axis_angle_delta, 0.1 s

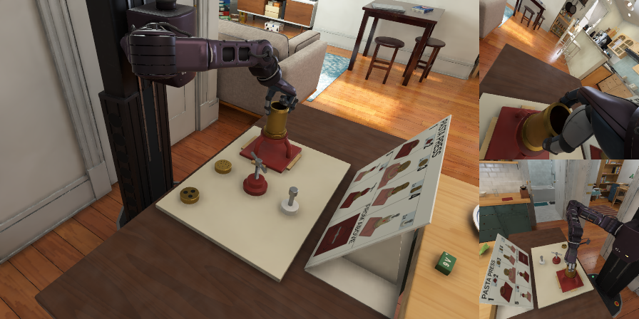R 461 -89 1012, 0 0 -100, 71 71 0, 52, tips 11 7 104, 20 71 105, 5 72 105, -8 34 48, -18 34 44. Base. Camera 620 -892 1449, -25 75 -61, 93 36 7

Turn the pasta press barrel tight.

position: 0.0 0.0 0.0; rotation: 0.00 0.00 -1.00 27.0; gripper: 3.6; thumb: 0.4 3.0 -0.6; index: -0.2 -1.6 -0.2; middle: 0.0 -1.6 -0.3; ring: -0.1 0.1 -0.1; little: 0.0 0.0 0.0
base: 0.0 0.0 0.0
